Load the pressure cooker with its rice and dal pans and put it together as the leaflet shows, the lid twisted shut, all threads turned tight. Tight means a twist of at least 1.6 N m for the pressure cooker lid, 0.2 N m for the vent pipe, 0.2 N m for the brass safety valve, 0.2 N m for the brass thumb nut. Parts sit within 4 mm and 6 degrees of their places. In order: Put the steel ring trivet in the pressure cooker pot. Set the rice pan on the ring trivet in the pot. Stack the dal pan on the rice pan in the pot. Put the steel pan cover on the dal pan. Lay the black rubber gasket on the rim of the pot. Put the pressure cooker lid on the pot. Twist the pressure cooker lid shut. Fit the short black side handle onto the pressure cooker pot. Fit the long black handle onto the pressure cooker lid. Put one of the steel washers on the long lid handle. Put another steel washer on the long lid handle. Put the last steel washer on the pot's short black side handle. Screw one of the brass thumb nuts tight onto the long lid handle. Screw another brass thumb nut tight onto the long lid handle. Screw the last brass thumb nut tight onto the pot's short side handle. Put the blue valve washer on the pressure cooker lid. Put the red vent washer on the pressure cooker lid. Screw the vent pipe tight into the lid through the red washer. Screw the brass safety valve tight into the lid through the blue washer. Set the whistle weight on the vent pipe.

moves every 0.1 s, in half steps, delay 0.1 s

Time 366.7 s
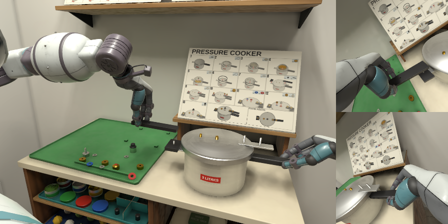C519 R589588396422557526532501595011t522537653i523581654m509555578e582575252 L482567431500600500468499405024t521465653i533421654m508421654e362526435

L583490478502500499500e588484503
L579494479e587488500
L579498477e582494499
L579498477e581492495
L577500479e577492492
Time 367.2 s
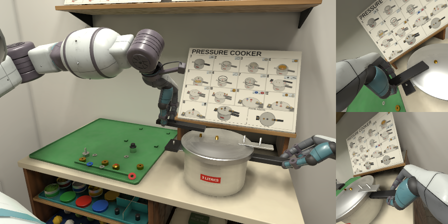C519 R589588396422557526532501595011t522537653i523581654m509555578e582575252 L503565426499600500468500405024t521465653i533421654m508421654e385523435

L577500479e579490487
L579498479e579492485
L579496479e578494483
L579498479e574496482
L577498479e577494477
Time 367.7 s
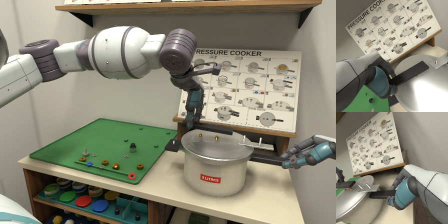C519 R589588396422557526533501595011t522537653i523581654m509555578e582575252 L524565420499600500468500405024t521465653i533421654m508421654e406521431

L579498477e576498475
L579500477e572500475
L579498479e573496470
L577498479e570498469
L577498479e570502467
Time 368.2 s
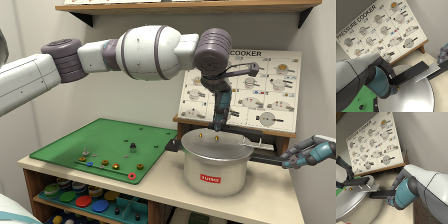C519 R589588396422557526533501595011t522537653i523581654m509555578e582575252 L542565415499600500468499405024t521465653i533421654m508421654e422520425

L579498479e567498463
L575500478
L569498479501500498500
L554498486
L529500492
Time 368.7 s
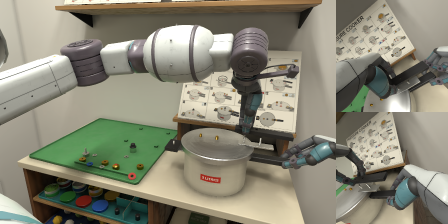C519 R589588396422557526533501595011t522537653i523581654m509555578e582575252 L562564410499600500468500405024t521465653i533421654m508421654e443521414

hold
L499500502
hold
hold
hold
L496498493493500498500
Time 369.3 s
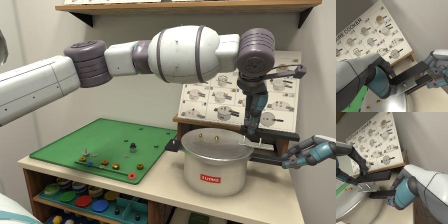C519 R589588396422557526533501595011t522537653i523581654m509555578e582575252 L564564410500600500468500405024t521465653i533421654m508421654e444521413

L492498486488500495500
L492502486488500495500
L495506489491502498500
hold
L499502498498500501500
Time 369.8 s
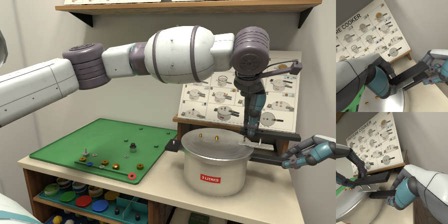C519 R589588396422557526533501595011t522537653i523581654m509555578e582575252 L562565406502600493468494406024t521465653i533421654m508421654e442523416

hold
hold
hold
L501504502t504469489m500514495
L500508500e494496502
L500512500
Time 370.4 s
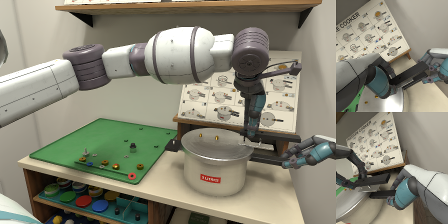C519 R589588396422557526533501595011t522537653i523581654m509555578e582575252 L562566406502600492468493406024t522465653i533421654m509421654e442523416

L500510500
L500512500
L500498500
hold
hold
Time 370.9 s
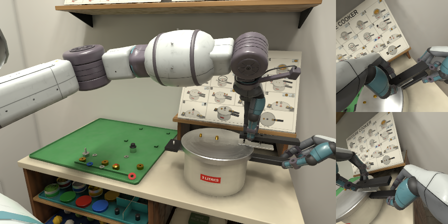C519 R589588396422557526533501595011t522537653i523581654m509555578e582575252 L562567407502600492468493406024t522465653i533421655m509421654e441523416

hold
hold
hold
L502500501
L503502503
L499502502
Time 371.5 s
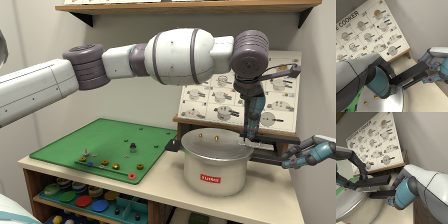C519 R589588396422557526533501595011t522537653i523581654m509555578e582575252 L562567407502600492468493406024t522465653i533421655m509421654e442524416

L496502501
L495500497
L497500495
L501500496
L505500495
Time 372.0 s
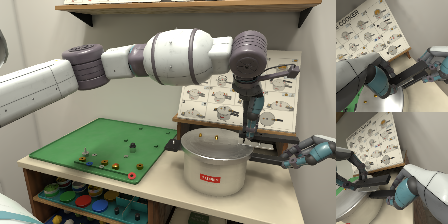C519 R589588396422557526533501595011t522537653i523581654m509555578e582575252 L562567407503600492468494405024t522464653i533420655m509421654e441524416

L507500496
L506500498
L503500503
L501500504
L501500502
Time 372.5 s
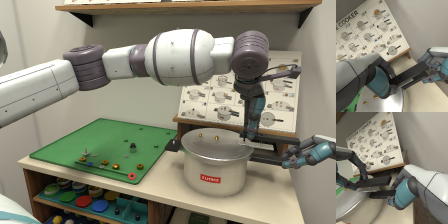C519 R589588396422557526533501595011t522537653i523581654m509555578e582575252 L562567407502600492468493406024t522465653i533421655m509421654e442524416

L499500498
hold
L499500498
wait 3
L500504500
L500508500
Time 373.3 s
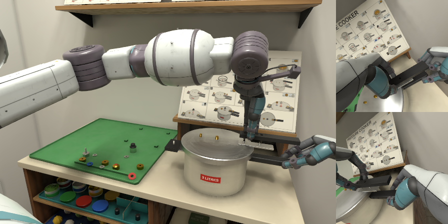C519 R589588396422557526533501595011t522537653i523581654m509555578e582575252 L562567407502600492468493406024t522465653i533421655m509421654e442524416

L500510500
L500510500
L500510500
L500510500
L500510500
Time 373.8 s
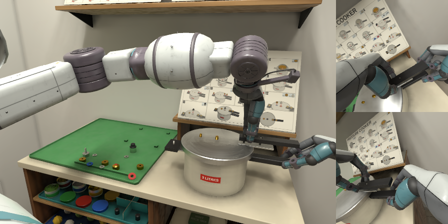C519 R589588396422557526533501595011t522537653i523581654m509555578e582575252 L562570407502600492468493406024t522465653i533421655m509421654e442526416

L500510500
L500510500
L500510500
L500510500
L500508500e499496502
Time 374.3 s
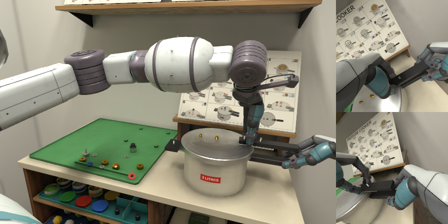C519 R589588396422557526533501595011t522537653i523581654m509555578e582575252 L562572407502600492468494406024t522465653i533421655m509421654e442527417

L500508500
L500500500
Le500506500
hold
Rt503530489i505471489
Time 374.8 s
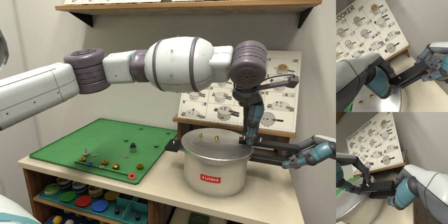C519 R589588396422557526533501595011t522537653i523581654m509555578e582576252 L562572406502600492468494406024t522465653i533421655m509421654e441527417

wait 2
Lt502479494i499510497m499509497
Lt500495499i500502499m500502499
Lt500501500i500499500m500499500
hold
Li500499500m500499500
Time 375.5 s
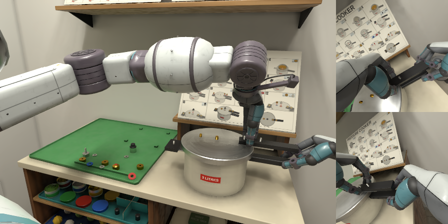C519 R589588396422557526533501595011t522537653i523581654m509555578e582576252 L562572407502600492468494406027t522467653i534419655m509419654e441527417

Lt500500499m500499500
Lt500503500i500496500m500496500
Lt500507500i500492500m500492500
Li500494500m500494500
Lt499503500
Lt499500500
hold
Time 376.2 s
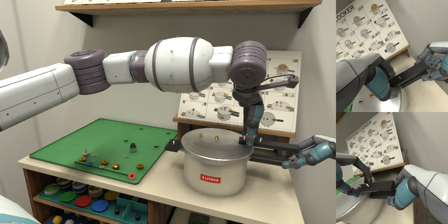C519 R589588396422557526533501595011t522537653i523581654m509555578e582576252 L562573406502600492468493406041t521473653i534411655m510412654e441527417

L500494500t500499500
L500474500
L502456499
L502452499
L500462500
L500478500
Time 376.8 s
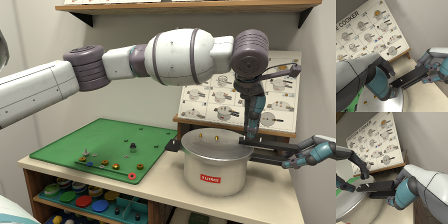C519 R589588396422557526533501595011t522537653i523581654m509555578e582576252 L562564406502600492468493406041t521472653i534411655m510412654e442523415

L500492500
hold
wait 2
Lt500506502i499492502m499507496
Lt500520502i496477502m498525480
Lt500532500i492468500m498530460
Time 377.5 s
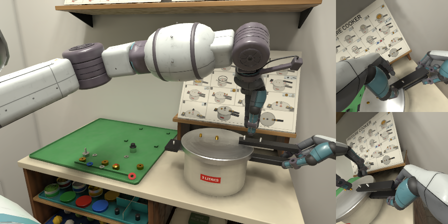C519 R589588396422557526533501595011t522537653i523581654m509555578e582576252 L562563406502600492468493406045t521477654i533406656m509417651e442523415

Lt500532497i493470496m499522452
Lt500522497i492483496m501509467
Lm501501483
Lm501500492
hold
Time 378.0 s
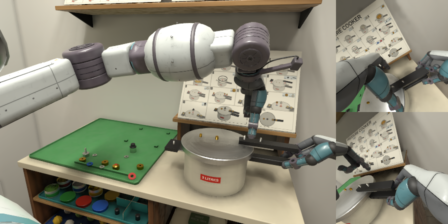C519 R589588396422557526533501595011t522537653i523581654m509555578e582576252 L562563406502600492468493406085t521514652i522371653m508445595e442523415

Lm500501498
hold
L498500501t500495502i500507502
L477500506t500491502i500511502
L450500515502498499500t500489501i500512501e457494526
L424500525502496499500t500489500i500510500e434494538
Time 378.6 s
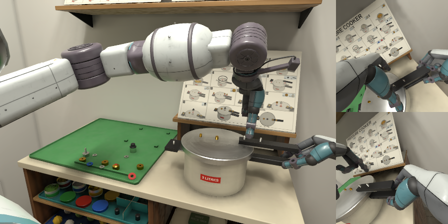C519 R589588396422557526533501595011t522537653i523581654m509555578e582576252 L558563408503600493468494405072t521506653i522382655m508446593e438523418

L412500526502496501500i499509500e424496541
L406502527503496503500i499510500e418498541
L404504528503496503500t500498498i500511495e419504538
L406502527t500494499i502511489e418504534
L406500527501496504500t500491500i503509485e415502531
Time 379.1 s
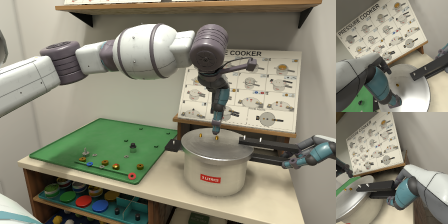C519 R589588396422557526533501595011t522537653i523581654m509555578e582575252 L534563415503600496471497404052t522495653i522401649m508446593e416522428

L404502528503496503500t500491498i503508486e418502526
L406500527503496503500t501490492i502508492e415498523
L404504530503496503500t502489484i501509497e412498519
L404504530501496504500t502490483
L406510527501496504500t501491489i501505500
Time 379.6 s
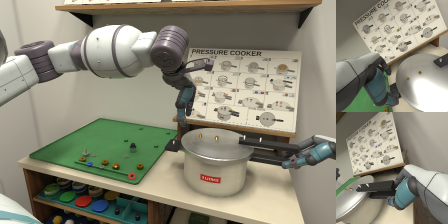C519 R589588396422557526533501594010t522537653i523581654m509555578e582575252 L511563421502600499474500403029t524479641i525414635m508446593e398522433

L408516527501496504500t500491496i500505500
L410524526501494502500t500491499i500504500e409518510
L410528526501494502500e412516505
L410530526499494502500t500498500i500501500e407518502
L412534526499494502500t500499500e409524500
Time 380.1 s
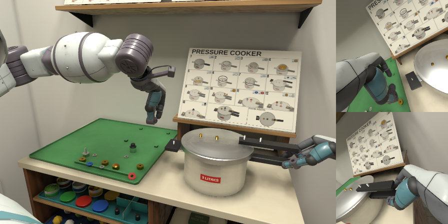C519 R589588396422557526533501595011t522537653i523581654m509555578e582575252 L485569428501600500479500402014t524467634i526419636m508446593e370528436

L412536526498492501500t500497500e408528496
L412534526500492500500t500499499i500502499m500500499e411526491
L412536526501494502500i500501500m500499500e410524487
L412534526501494502500t500499500i500499500e408522481
L412534526498492501500i500499500e409522477
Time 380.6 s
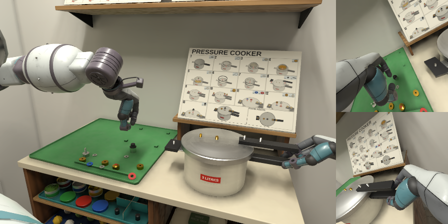C519 R589588396422557526533501595011t522537653i523581654m509555578e582575252 L462579435500600500485500401012t524465633i526420635m508445593e345535433

L412536526498492501500
L412536526500494500500m500501500
L412534526501494502500
L411534524501494502500e411522460
L414536525500494500500e409518454
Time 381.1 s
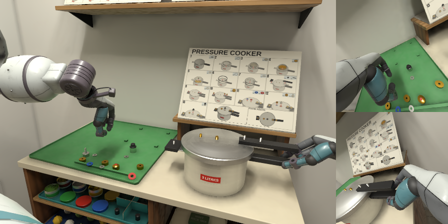C519 R589588396422557526533501594011t522537653i523581654m509555578e582575252 L439588441500600500491500400011t524464634i526419635m508446593e321542424

L425542520500494500500
L444550515
L469558508
L488564503500498500500
L498562501
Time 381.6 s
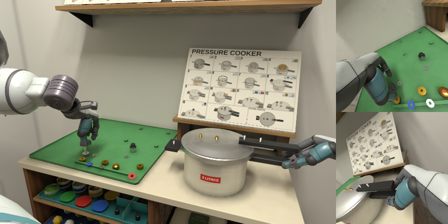C519 R589588396422557526533501594010t522537653i523581654m509555578e582575252 L426600445500600500494500400011t524464634i526419635m508446593e309546417

L500556500
L500536500500500500500e504504501
hold
hold
hold
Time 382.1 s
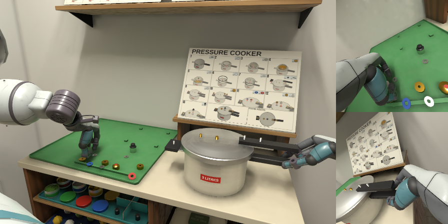C519 R589588396422557526533501595010t522537653i523581654m509555578e582575252 L426609445500600500494500400011t524464634i526419635m508446593e309549417

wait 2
L502502501
L505504505
L507506504
L507506504
L507508504
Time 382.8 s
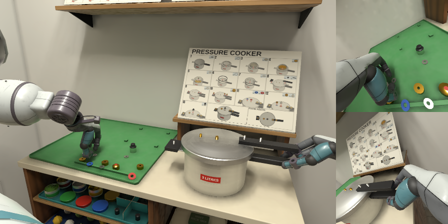C519 R589588396422557526533501595010t522537653i523581654m509555578e582575252 L427610446500600500494500400011t524464634i526419635m508446593e310549418

L505510505
L503510503
L502510501
L500510500
L500510500
